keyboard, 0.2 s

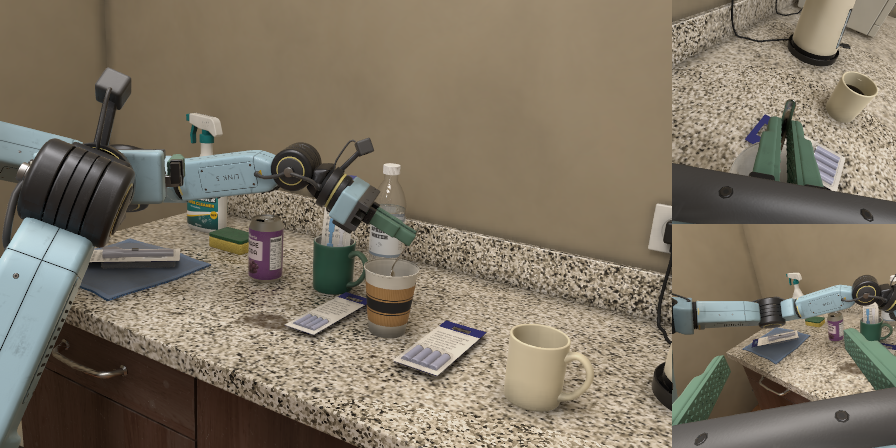R -224 161 735, -14 10 99, 99 -3 14, 110. L 129 323 1060, 87 45 -19, -22 1 -98, 8. Camera 492, 1 28 96, 100 -5 0

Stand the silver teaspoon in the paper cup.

L> a3 f27 x8
